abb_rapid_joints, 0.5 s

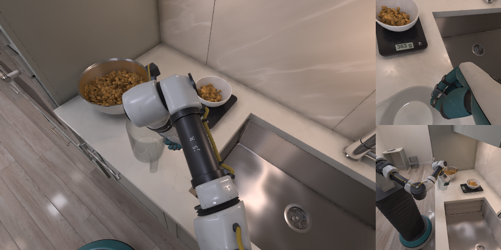R joints 10 70 104 -128 95 -76, 414 -432 1059, 25 33 -91, 5 -94 -33, 0, tips 16 41 123, 20 53 125, 1 51 125, -12 44 120, -28 50 109. Torso joints 442. Camera 91 -436 1550, 58 -10 -81, -11 -99 4
MoveAbsJ [9.7,69.5,103.9,-128.3,94.7,-75.7], vmax, fine, tool0;
g_MoveTo 0.0;
Set_thumb [15.8,41.3,123.4];
Set_index [19.8,53.4,124.8];
Set_middle [1.5,50.7,124.5];
Set_ring [-11.8,44.4,119.8];
Set_little [-27.7,49.6,109.2];
Set_torso [441.5];

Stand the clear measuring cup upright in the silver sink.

MoveAbsJ [7.7,76.8,92.5,-123.5,99.4,-57.5], vmax, fine, tool0;
Set_thumb [17.8,75.3,104.4];
Set_index [19.2,31.9,114.2];
Set_middle [5.5,38.7,118.5];
Set_ring [-11.3,44.6,119.8];
Set_little [-27.6,49.6,109.2];
